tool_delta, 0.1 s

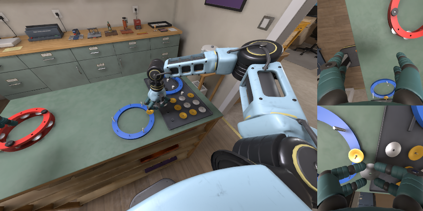R -6 443 373, 1 100 0, 87 0 50, 13, tips 19 -14 108, 19 15 108, -19 15 108, -19 -15 108. L -477 298 114, 0 100 0, -24 0 97, 112, tips 19 66 131, 19 -66 131, -19 -66 131, -19 66 131. Base. Head -26 49. Camera 497, 0 76 65, 100 0 0

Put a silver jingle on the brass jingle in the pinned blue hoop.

R518461518501500488487t500503499i500496498m500496498r500504498 L501500501500500500500 B500500500 E500500
